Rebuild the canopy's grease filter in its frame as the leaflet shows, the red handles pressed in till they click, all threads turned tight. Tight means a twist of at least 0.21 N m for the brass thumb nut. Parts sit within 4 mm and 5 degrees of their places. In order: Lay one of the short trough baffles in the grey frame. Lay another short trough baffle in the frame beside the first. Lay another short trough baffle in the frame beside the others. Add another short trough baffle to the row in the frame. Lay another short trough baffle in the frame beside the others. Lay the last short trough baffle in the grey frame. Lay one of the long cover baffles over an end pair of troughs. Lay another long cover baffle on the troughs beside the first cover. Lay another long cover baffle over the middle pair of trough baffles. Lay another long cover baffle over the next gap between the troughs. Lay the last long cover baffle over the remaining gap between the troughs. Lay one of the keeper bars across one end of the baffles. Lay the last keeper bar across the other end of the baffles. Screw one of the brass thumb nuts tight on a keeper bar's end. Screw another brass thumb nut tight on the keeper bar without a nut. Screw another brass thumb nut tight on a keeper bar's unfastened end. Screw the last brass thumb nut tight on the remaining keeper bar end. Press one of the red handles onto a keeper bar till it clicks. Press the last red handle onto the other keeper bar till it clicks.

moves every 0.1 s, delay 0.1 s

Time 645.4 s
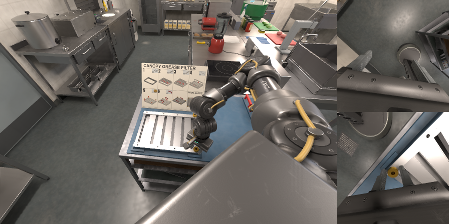C548 R535664332500600500418499557036e582570363 L349598241500600500582500557110e362508184 E465548

R500499500500464500500
R501500500500484500500e500498500
hold
hold
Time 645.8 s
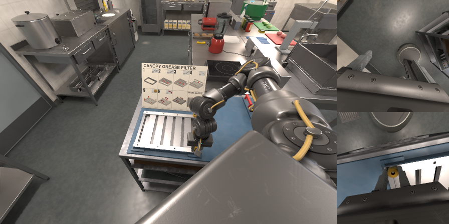C548 R535664332500600501400500507027e581571363 L349598241500600500582500557110e362508184 E465548

hold
hold
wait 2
R500500500500521500500
R500500500500542500500
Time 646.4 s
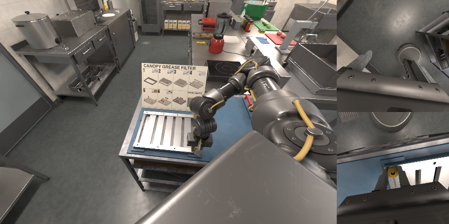C548 R535664332500600501400500507026e581570363 L349598241500600500582500557110e362508184 E465548

R500500500500552500500
R500500500500553500500e500497502
R501500500500553500500
R501500500500554500500
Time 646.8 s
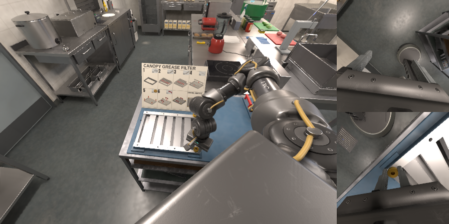C548 R535664332500600500425500566026e581570363 L349598241500600500582500557110e362508184 E465548

R501500500500554500500
R501500500500554500500e501498501
R501500499500553500500
R501500499501553500500
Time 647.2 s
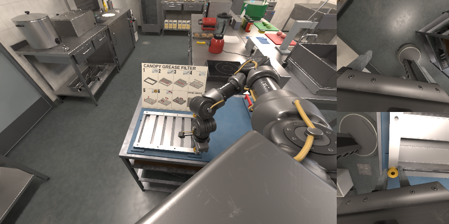C548 R535664332500600500491500600026e581570363 L349598241500600500582500557110e362508184 E465548

R501500499501553500500e499498502
R501500499500553500500
R501500499500553500500
R501500499500553500500
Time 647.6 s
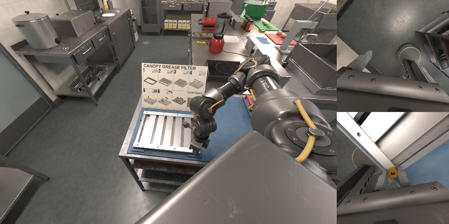C548 R535664332500600500562500579026e581569363 L349598241500600500582500557110e362508184 E465548

R501500499500554500500e498499500
R501500499500554500500
R500500499500553500500
R500500499500553500500e497498501
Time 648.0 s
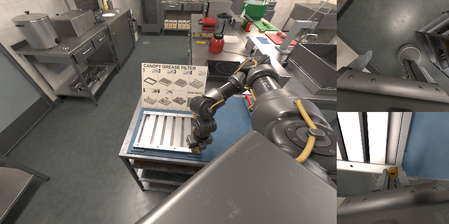C548 R535664332500600500599500514026e581569363 L349598241500600500582500557110e362508184 E465548

R500500499500553500500
R500500499500551500500
R500500499500541500500
R500500499500531500500
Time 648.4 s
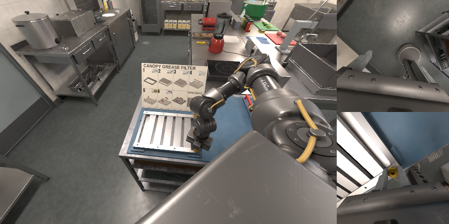C548 R535664332500600500583500444026e581568363 L349598241500600500582500557110e362508184 E465548

R500500499500525500500
R500500499500524500500
R500500499500523500500e498498501
R500500499500523500500
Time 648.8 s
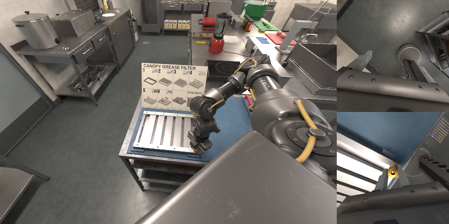C548 R535664332500600500554500416026e581569363 L349598241500600500582500557110e362508184 E465548

R500500499500523500500
R500500499500524500500
R501500499500524500500
R501500499500523500500
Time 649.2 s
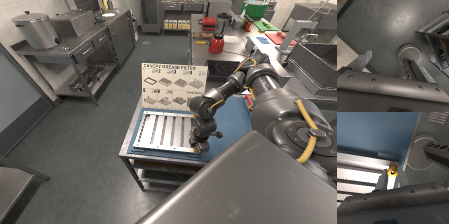C548 R535664332500600500528500404026e580568364 L349598241500600500582500557110e362508184 E465548

R501500499500517500500
R500500499500495500500
hold
hold
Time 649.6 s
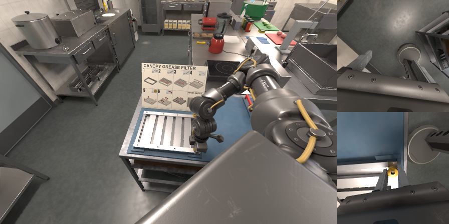C548 R535664332500600500507500400026e580569363 L349598241500600500582500557110e362508184 E465548

hold
hold
R500500499500502500500
R500500499500505500500
hold
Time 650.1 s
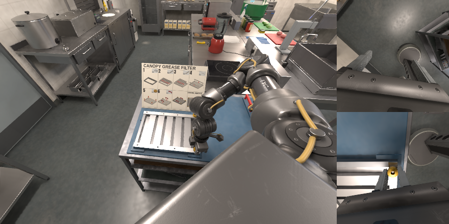C548 R535664332500600500511500401026e580569363 L349598241500600500582500557110e362508184 E465548

hold
hold
R500500499500501500512
hold
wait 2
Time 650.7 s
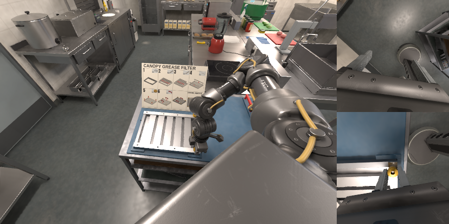C548 R535664332500600500507500400029e580569363 L349598241500600500582500557110e362508184 E465548

hold
hold
R501495501
R501486501
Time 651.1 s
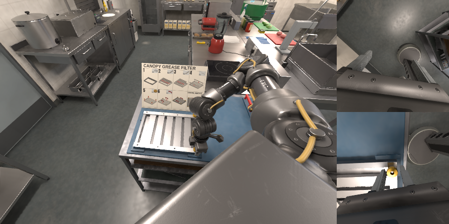C548 R535664332500600500507500400038e580569364 L349598241500600500582500557110e362508184 E465548

R505482500500499500500
R510485500500498500500
R516491501500494500500
R520496502500489500500
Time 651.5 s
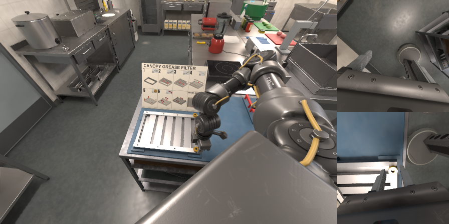C548 R538658332500600500509500400038e583565363 L349598241500600500582500557110e362508184 E465548

R525498501500485500504
R532499501500483500500
R537500502500481500500
R539500502500481500500
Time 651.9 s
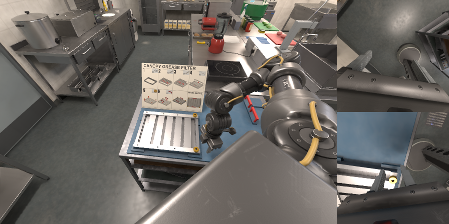C548 R549657332500600500530500405042e597563356 L349598241500600500582500557110e362508184 E465548

R539500502500481500500
R538500502500481500500
R538500502500480500500
R538500502500480500500
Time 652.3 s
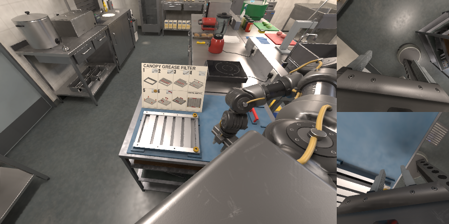C548 R563657333500600500552500414042e617560342 L349598241500600500582500557110e361508184 E465548

R538500502500481500500
R539500502500481500500e530492457
R539500502500480500500e526495457
R539500502500480500500
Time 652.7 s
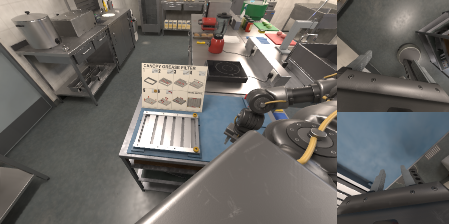C548 R581657334499600500575500434042e631557324 L349598241500600500582500557110e362508184 E465548

R539500502500480500500
R538500502501481500500
R538500502501481500500
R539500502500481499500e510497471
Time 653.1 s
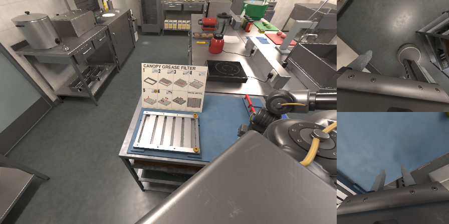C548 R596658335499600500591501458042e638555308 L349598241500600500582500557110e362508184 E465548

R539500503500480499500
R538500503500480500500
R538500502500480500500
R539500502500481500500
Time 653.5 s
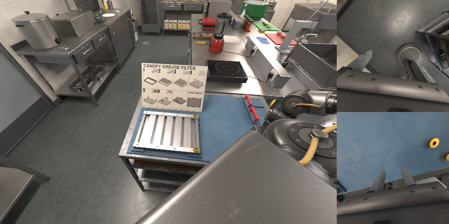C548 R612657336499600500599500484042e642552297 L349598241500600500582500557110e362508184 E465548

R539500502500481500500e503494486
R538499502501481500500e502495488
R538500502501480500500e501496492
R538500502500480500500e501497494
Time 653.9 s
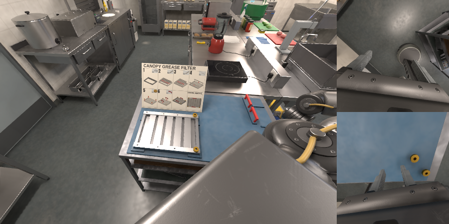C548 R628657337499600500599501511042e643550292 L349598241500600500582500557110e362508184 E465548

R533501502500482499500e500497499
R527502502500484499500
R520504501500488500500
R517507501500492500500
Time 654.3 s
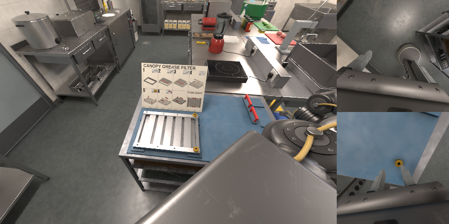C548 R641658338500600500593500536042e643548291 L349598241500600500582500557110e362508184 E465548

R513511501
R507515501
R502513500
R500507500
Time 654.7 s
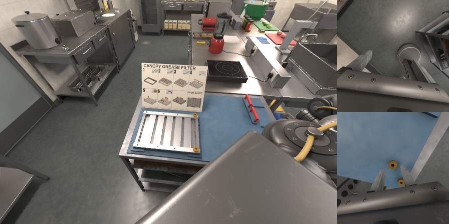C548 R645663338500600500592501540042e643550294 L349598241500600500582500557110e362508184 E465548

hold
hold
hold
hold
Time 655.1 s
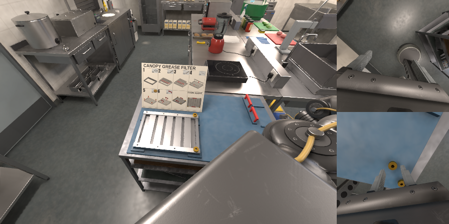C548 R645664338500600500592500540042e642550294 L349598241500600500582500557110e362508184 E465548

R500506501
R500512501
R499515502
R499514501e499510504 Le500499500
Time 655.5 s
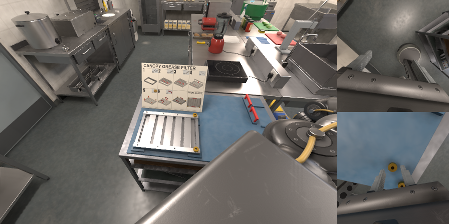C548 R645666338500600500592500540042e642552296 L349598241500600500582500557110e362508184 E465548

R500513500
R500512499
R500508499
hold
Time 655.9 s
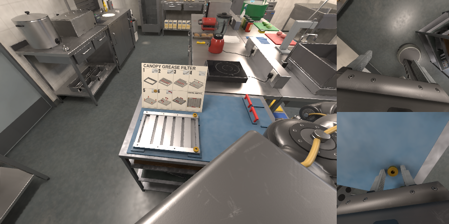C548 R645673338500600500592500540042e642555298 L349598241500600500582500557110e362508184 E465548

hold
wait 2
R500500500501500500460
R500500500501500500460
R500500500500500500460
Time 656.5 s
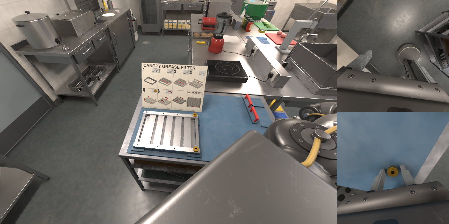C548 R645673338500600500592500540042e642556298 L349598241500600500582500557110e362508184 E465548

R500499501500500500463
hold
R500500500
R500498499
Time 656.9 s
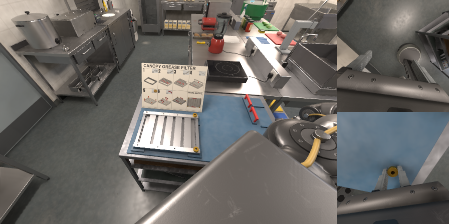C548 R645673338500600500592500540027e642556298 L349598241500600500582500557110e362508184 E465548

R500487499
R500475500
R498469499
R495469499499499500500e502485488
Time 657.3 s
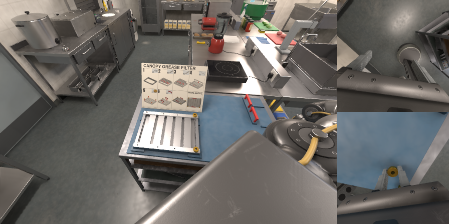C548 R645668338500600501592500540027e642553295 L349598241500600500582500557110e362508184 E465548

R490476500499497500500e502490489
R484485501500495500500e501493494
R475493501500490500500e499495502
R467496500500486500500e499496504
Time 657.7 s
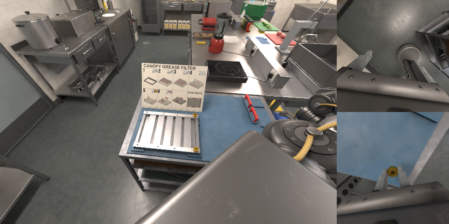C548 R642658338500600500591500542027e643548292 L349598241500600500582500557110e362508184 E465548

R458498500500483500500e498499509
R450499501500481500500e497500515
R448500501499480500500e496503520
R448500500499480500500e495507522
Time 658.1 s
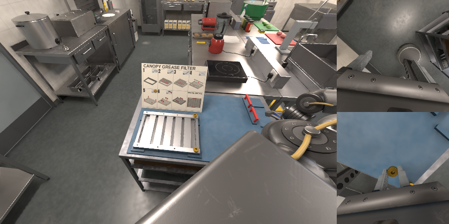C548 R625657339500600501578499563027e642547295 L349598241500600500582500557110e362508184 E465548

R448500500500480501500
R449500500500480501500
R448500501500481500500
R448500501500481500500
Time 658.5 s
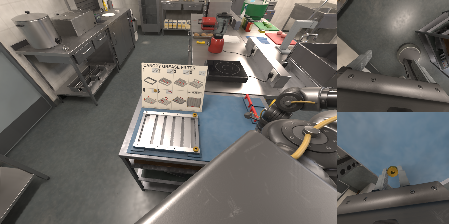C548 R604657339500600500557500582027e639550306 L349598241500600500582500557110e362508184 E465548

R448500500499480500500
R448500501499480500500
R448500501500481500500
R449500500500481500500
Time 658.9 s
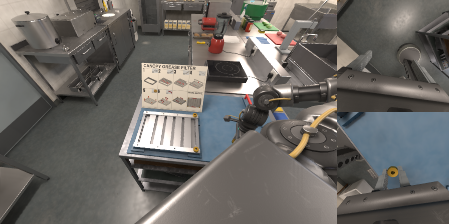C548 R585657339500600500535500594027e631554323 L349598241500600500582500557110e362508184 E465548

R449500500500480500500
R448500500500480500500
R448500500500481500500e449513546
R447500501500481500500
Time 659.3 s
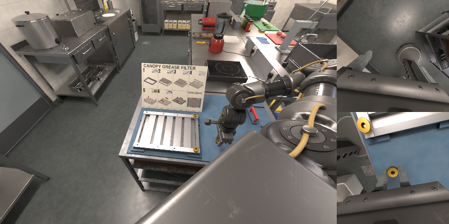C548 R564657339500600500508500600027e616562342 L349598241500600500582500557110e362508184 E465548

R448499501500480500500
R448500500499480500500e440506534
R448499500500481500500e437499531
R448499500500481500500e434492527
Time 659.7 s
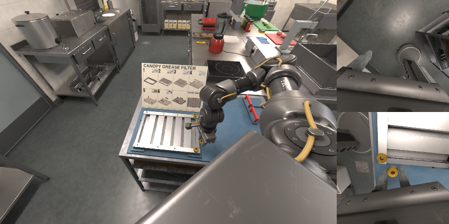C548 R540657339500600500476500597027e592566359 L349598241500600500582500557110e362508184 E465548

R449499500500480500500e435492520
R449500501500480500500
R448500500500480501500
R448500500500480501500
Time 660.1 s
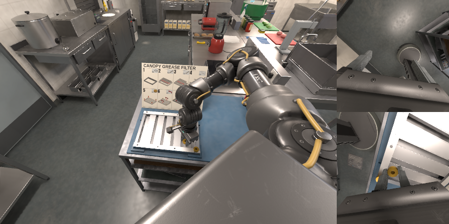C548 R519657340501600500450500587027e566563368 L349598241500600500582500557110e362508184 E465548

R448499500500481500500e443494502
R448499500500481500500e443486500
R448499501500480500500e446488496
R448500500500480501500
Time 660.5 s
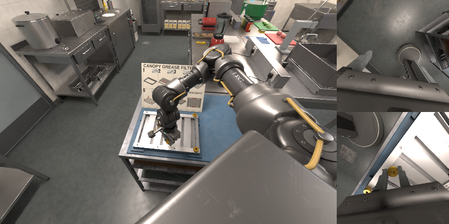C548 R497657340501600500428500570027e542561369 L349598241500600500582500557110e362508184 E465548

R448499500500480501500
R450500500500481501500
R451499501500481500500
R455500500500482500500
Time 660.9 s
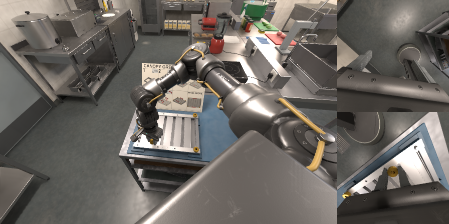C548 R476657340500600500411500546027e523560366 L349599241500600500582500557110e362508184 E465548

R464500500501484501500
R475502500501488501500
R484505500
R489508500500498500500
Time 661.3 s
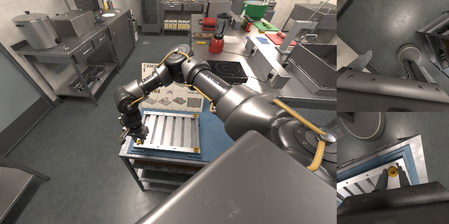C548 R461658340500600501403500525027e511560361 L349599241500600500582500557110e362508184 E465548

R494506501
hold
R500500500
hold
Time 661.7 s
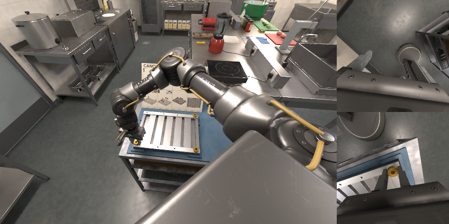C548 R457660340500600501403500523027e507562359 L349599241500600500582500557110e362508184 E465548

hold
R501502500
R501504501
R501506501
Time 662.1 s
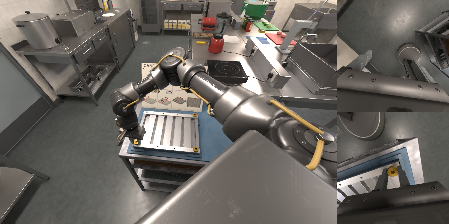C548 R458661340500600501403500524027e507562359 L349598241500600500582500557110e362508184 E465548

R500505500
R500504500
R500503500
hold
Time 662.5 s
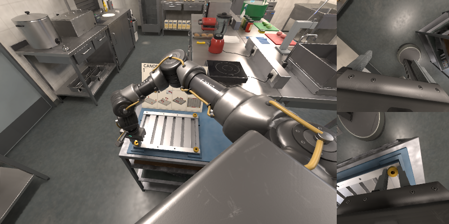C548 R458662341500600501403500524027e507563359 L349599241500600500582500557110e362508184 E465548

R500501499
hold
hold
R500501499499522500500
R500501499499544500500
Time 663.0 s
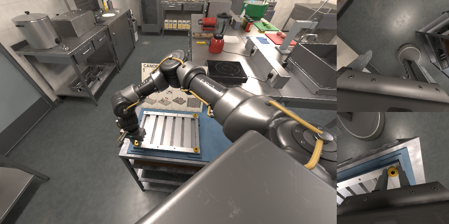C548 R458663341500600501403500524027e507564359 L349599241500600500582500557110e362508184 E465548

R500501499500555500500
R500501499500557500500
R500501499500557501500e502509500
R500501499500557501500e502500501
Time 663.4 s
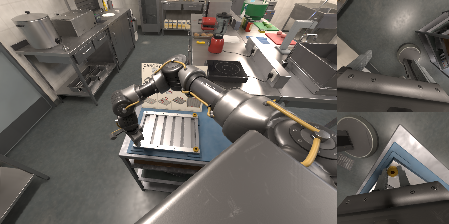C548 R458663341500600500440500580027e509568359 L349598241500600500582500557110e362508184 E465548

R500501499500557500500
R500501499500556500500e500499500
R500501499500556500500
R500501499500556500500e500499500
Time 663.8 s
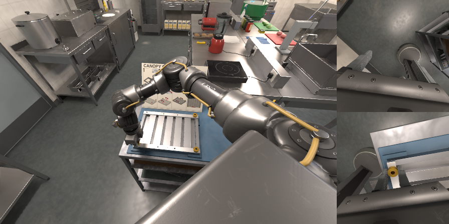C548 R458663341500600500516500599027e509569359 L349598241500600500582500557110e362508184 E465548

R500501499500556500500e500499500
R500501499500556500500
R500501499501556500500e500500500
R500501499501556500500
